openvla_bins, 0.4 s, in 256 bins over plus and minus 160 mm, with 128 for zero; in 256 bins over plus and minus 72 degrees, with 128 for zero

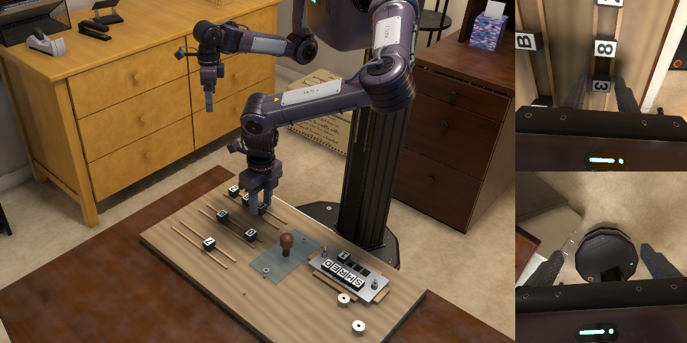R -146 -228 1582, -1 80 60, -1 -60 80, 110. L 8 86 1300, 0 80 60, 68 -43 59, 39. Base. Camera 1656, 1 -80 -60

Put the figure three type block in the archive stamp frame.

128 128 128 128 128 128 255 128 127 128 128 128 128 46 128 128 128
